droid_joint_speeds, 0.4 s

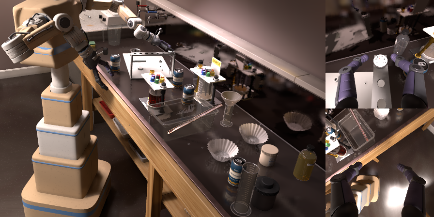R joints 101 80 -70 117 -84 3 -139, 415 -420 368, 54 17 -82, 3 -98 -18, 84, tips 0 -51 146, 0 50 146. L joints 77 60 -105 96 -9 -53 -157, 577 471 212, 82 33 -47, 37 -93 0, 53, tips 0 35 146, 0 -35 147. Torso joints 629. Base. Camera 815 -1776 1059, -10 86 -50, 99 15 7

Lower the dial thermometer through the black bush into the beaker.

[0.00, 0.00, 0.00, 0.00, 0.00, 0.00, 0.00, 0.33, 0.000, 0.000, 0.000, 0.000, 0.000, 0.000, -0.04, -0.03, -0.06, -0.07, 0.14, 0.06, -0.05, 0.58, 0.000, 0.000, 0.000, 0.000, 0.000, 0.000, 0.000, 0.000, 0.000, 0.000]
